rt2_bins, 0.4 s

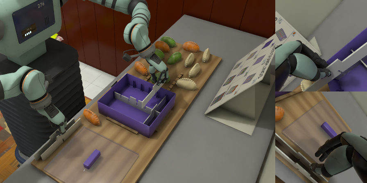R 381 -235 108, -26 0 -97, 97 0 -26, 15, tips 13 26 104, 18 53 105, 3 53 106. L 574 119 143, 3 0 -100, -100 -9 -3, 0, tips 13 -31 105, 18 -42 106, 4 -44 105. Base. Camera 928 -603 842, -38 62 -68, 85 53 1

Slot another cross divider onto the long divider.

0 128 128 128 128 128 128 208 128 128 128 128 128 128 128 128 128 118 93 126 128 127 131 255 128 128 128 128 128 128 128 128 128 128 128 128
